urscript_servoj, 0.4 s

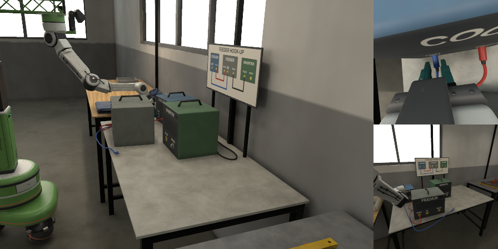R joints -138 -39 116 66 31 -59 8, 975 -130 75, 46 6 -89, 13 -99 0, 26. Torso joints 601. Base. Camera 442 -2230 655, 34 89 -29, 94 -35 3
servoj([-2.4126, -0.6764, 2.0200, 1.1538, 0.5373, -1.0267, 0.1328])
rq_move(183)
set_torso([0.601])
set_base([0.000, 0.000, 0.0000])

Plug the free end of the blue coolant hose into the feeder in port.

servoj([-2.2624, -0.4417, 1.9907, 1.5390, 0.2422, -1.2828, 0.3366])
rq_move(172)
set_torso([0.600])
set_base([0.000, 0.000, -0.0002])
